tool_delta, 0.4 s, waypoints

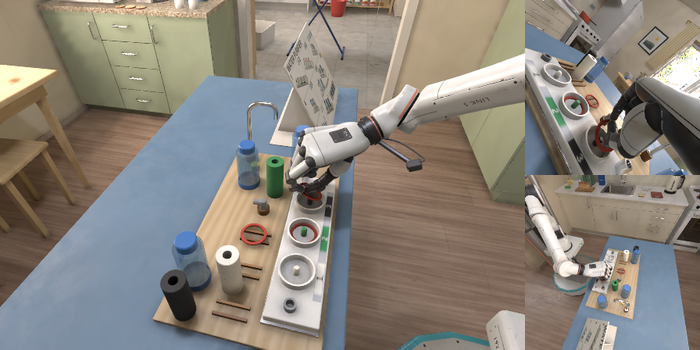R 79 520 528, -42 91 3, -87 -39 -29, 0, tips 24 55 155, 26 77 156, 9 64 89, -15 61 79, -31 60 72. Base. Camera 606, -1 66 75, 100 2 0

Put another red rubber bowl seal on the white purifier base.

R501498504501501499500t501505497i501496498m500500500r500501500l501500500 B500500500
